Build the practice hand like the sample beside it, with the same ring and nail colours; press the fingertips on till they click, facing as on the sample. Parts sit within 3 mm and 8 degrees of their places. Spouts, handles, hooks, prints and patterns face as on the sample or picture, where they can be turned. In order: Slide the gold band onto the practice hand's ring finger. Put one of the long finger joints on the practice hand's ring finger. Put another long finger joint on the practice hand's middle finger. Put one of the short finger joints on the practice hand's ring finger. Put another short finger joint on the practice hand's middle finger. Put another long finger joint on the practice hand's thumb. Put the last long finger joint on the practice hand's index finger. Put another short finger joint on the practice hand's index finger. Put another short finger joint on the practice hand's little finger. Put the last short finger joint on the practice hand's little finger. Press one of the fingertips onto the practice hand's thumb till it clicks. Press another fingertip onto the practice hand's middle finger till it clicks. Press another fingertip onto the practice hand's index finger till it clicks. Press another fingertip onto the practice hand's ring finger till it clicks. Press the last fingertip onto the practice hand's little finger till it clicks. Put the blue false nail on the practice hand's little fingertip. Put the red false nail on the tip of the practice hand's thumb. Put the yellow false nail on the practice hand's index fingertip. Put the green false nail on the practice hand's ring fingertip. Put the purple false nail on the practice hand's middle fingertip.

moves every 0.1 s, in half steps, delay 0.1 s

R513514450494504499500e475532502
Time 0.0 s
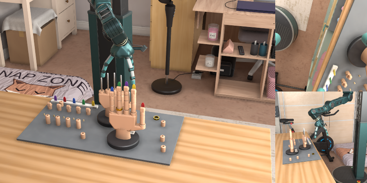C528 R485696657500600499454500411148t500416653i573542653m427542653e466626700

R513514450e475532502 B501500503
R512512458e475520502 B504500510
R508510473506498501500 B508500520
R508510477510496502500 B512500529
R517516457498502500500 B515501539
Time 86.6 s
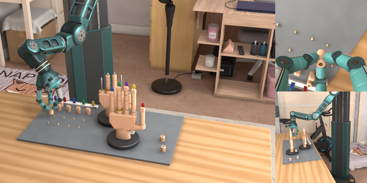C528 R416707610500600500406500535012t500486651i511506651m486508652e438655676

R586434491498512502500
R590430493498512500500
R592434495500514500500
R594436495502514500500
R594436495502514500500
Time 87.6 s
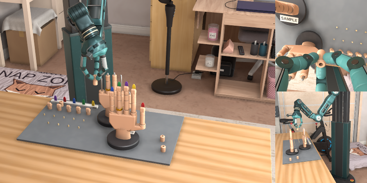C528 R464671606499600499419500559012t500486651i511506651m486508652e460657671

R600468533500514500500
R585482539502510500500
R566494537502506500500
R540502525500504500500
R518504510
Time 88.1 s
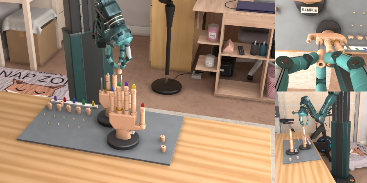C528 R485665615499600499426500567012t500486651i511506651m486508652e473658672

Ri487493493m514491492
R504504500
hold
hold
R504502502
hold
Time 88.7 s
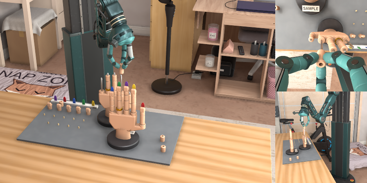C528 R486665615499600499426500568012t500486651i511507651m486508652e474659673

R504504502
R506506502
hold
hold
hold
R502512500502500500500t500506497i489495494m511493493
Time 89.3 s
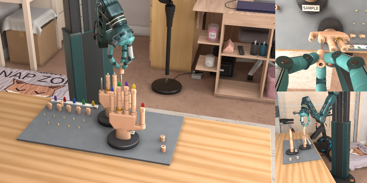C528 R486665616499600499426500568012t500486651i511507651m486508652e474659674

R500522498504500498500t500504498i492496496m509494495
R502528498502496498500t500503499i493497497m507495496
R504532498500492500500t500503499i495498497m506495496
R506532500500482502500t500502499i495498498m506496497
R506528500500470500500i496499498m505496497
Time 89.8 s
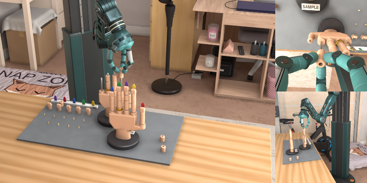C528 R485671615500600500424500565013t500485652i512507652m486508652e472660676

R504528500500468500500i496499498m505496497
R504532500500472500500m504496498
R504542502500478500500i496499499m504497498
R504552502500482500500t500502500i496499499m504497498
R504544502500488500500i496499499m504497498
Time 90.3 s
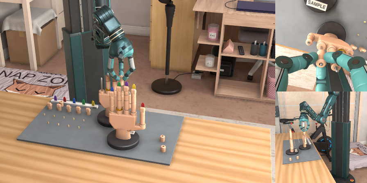C528 R485679615500600500410500544014t500485652i512507652m486508652e471662678

R504528500t500501500i497499499m503498499
R504514500i499500499m501499499
R504506502500500502500t500500499i501500500m499500500
Rt500499500i501501500
Rt500498500i502501500m498501500
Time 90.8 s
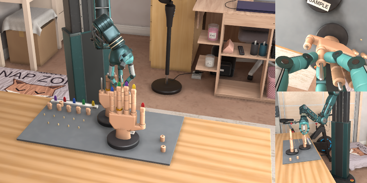C528 R485685615500600500408500539015t500485652i513508652m485509652e470663681

Rt500497500i502501500m498501500
Ri502501500
Rt500498500i503502500
Rt500498500
hold
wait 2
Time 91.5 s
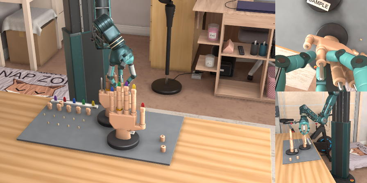C528 R485685615500600500408500539023t500480652i517510652m483510652e470664681

R504486500m499500500
R504466500
R504444500500508500500
R506432498502514500500t500498500i502501500m498501500
R520442488
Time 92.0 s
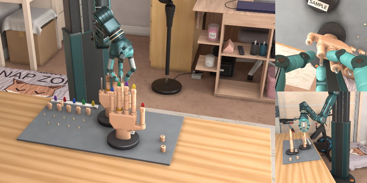C528 R485676615500600500410500543024t500480652i518510652m483510652e470662677

R536462474500502502500
R551494461500504502500
R561518453500514502500
R563536451500524500500
R563548451500532500500
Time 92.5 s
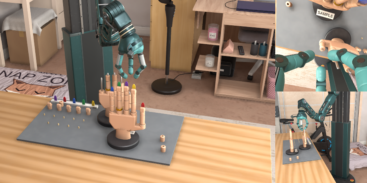C528 R496672606500600501414499551028t500478652i519511652m481511652e476655669

R567558447498536500500
R571564443498534500500
R573568439498532500500
R573568439498532500500
R569564443498530500500
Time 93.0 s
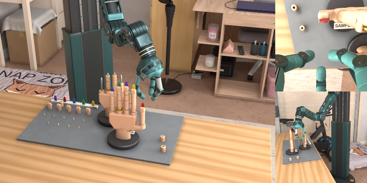C528 R514687590500600502434499575028t500478652i519511652m481511652e486650666

R561556451498528500500
R540538469496518500500
R520520486496508500500
R510512496498504500500
hold
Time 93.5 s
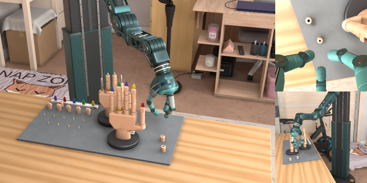C528 R525697581500600501447499585028t500478652i519511652m481511652e495640659

R506504500500502500500
R506506500
hold
R502504502500500500500
hold
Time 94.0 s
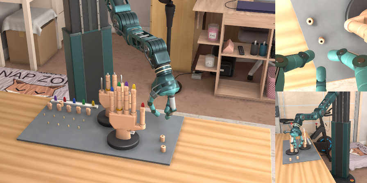C528 R526698580500600501449499586028t500478652i519511652m481511652e495638659

hold
hold
hold
R504506502
R504520504e478510484
R502536504e476530486
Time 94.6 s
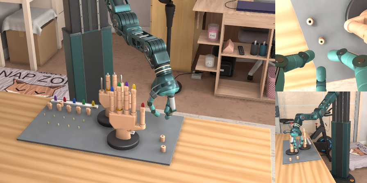C528 R526698580500600501449500586028t500478652i519511652m481511652e495638659

R502550502e476536484
R502554500e478532482
R502550502e478532484
R502544502e478532486
R502540504e478534484
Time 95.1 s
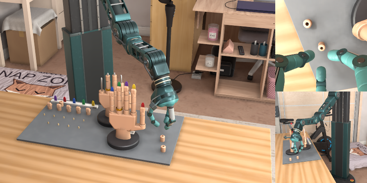C528 R526710580500600501449500586028t500478652i519511652m481511652e495649659

R502532504e478534486
R504518502e478524486
R504506502e478504484
hold
hold
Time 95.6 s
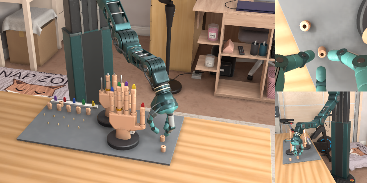C528 R526716580500600500449500586028t500478652i519511652m481511652e495658659

hold
R500522504
R498540504
R500540504
R502528502
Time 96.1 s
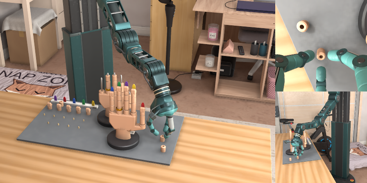C528 R525720581500600501448499586028t500478652i519511652m481511652e495657659

R502514502498500500500
hold
hold
Rt500502500i498499500m502499500
Rt500504500i496498500m504498500
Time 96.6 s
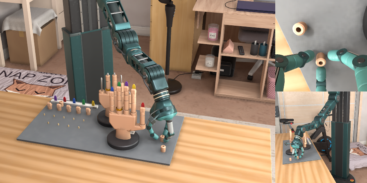C528 R525724581500600500449500586028t500478652i519511652m481511652e495658659

Rt500504500
Rt500504500i496498500m504498500
Rt500504500i496498500m504498500
Rt500501500i499500500m501500500
Rt500504498i494497497m505497497
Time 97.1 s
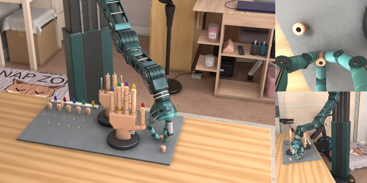C528 R525724581500600500449500586016t500484652i514508653m486508652e495658659

Rt500508496i489494494m510494494
Rt500511495i485492492m514492492
hold
Ri488493493
Rm512493494
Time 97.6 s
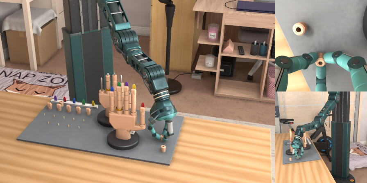C528 R525724581500600500449500586012t500485652i512507651m488507651e495658659

Rt500511495
hold
R502494504e480480484
R502478504e480466484
R502462504e480452484
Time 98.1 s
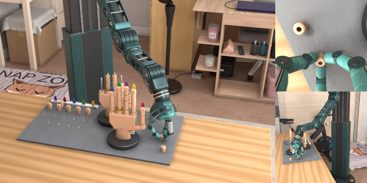C528 R525722581500600500449500586012t500485652i512507651m488507651e495657659

R502452504e480448486
R502446504e478448486
R504450504e478448484
R504456502e480446484
R502468502e480446482
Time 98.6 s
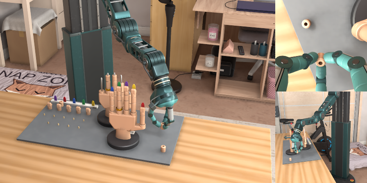C528 R525708581500600500449500586012t500485652i512507651m488507651e495646659

R502484504e478456482
R502496504e478476482
Re478490482
Ri489493493m511492493
Ri489492493m511492493
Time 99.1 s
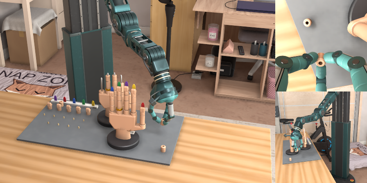C528 R525705581500600500449500586012t500485652i512507651m488507651e495639659

Rm511492493
R500490506m511492493
R496472508i489492493m511492493
R486462516500498500500i489492493m511492493
R478462526502492500500t500511494i489492493m511492493
